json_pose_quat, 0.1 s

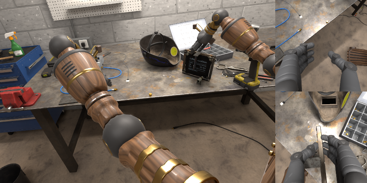R 650 -605 180, 52 2 -86, 3 -100 -1, 7, tips 0 -15 144, 23 8 146, 0 10 147, -23 6 146. L 745 -7 239, 9 -54 -84, -100 -3 -8, 38, tips 0 29 145, 23 -27 147, 0 -27 147, -23 -27 147. Camera 195 308 596, 61 -55 -57, -72 -69 -10
{"right": {"position": [0.650, -0.605, 0.180], "rotation": [0.006, -0.963, -0.012, -0.267], "gripper": 0.007, "thumb": [0.000, -0.015, 0.144], "index": [0.023, 0.008, 0.146], "middle": [0.000, 0.010, 0.147], "ring": [-0.023, 0.006, 0.146]}, "left": {"position": [0.745, -0.007, 0.239], "rotation": [0.167, 0.681, -0.675, 0.228], "gripper": 0.038, "thumb": [0.000, 0.029, 0.145], "index": [0.023, -0.027, 0.147], "middle": [0.000, -0.027, 0.147], "ring": [-0.023, -0.027, 0.147]}}

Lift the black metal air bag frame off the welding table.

{"right": {"position": [0.651, -0.602, 0.204], "rotation": [0.007, -0.964, -0.016, -0.267], "gripper": 0.000, "thumb": [0.000, 0.007, 0.134], "index": [0.023, -0.004, 0.141], "middle": [0.000, -0.003, 0.141], "ring": [-0.023, -0.005, 0.140]}, "left": {"position": [0.747, -0.006, 0.239], "rotation": [0.167, 0.681, -0.676, 0.229], "gripper": 0.039, "index": [0.023, -0.027, 0.146], "middle": [0.000, -0.027, 0.146], "ring": [-0.023, -0.027, 0.146]}}
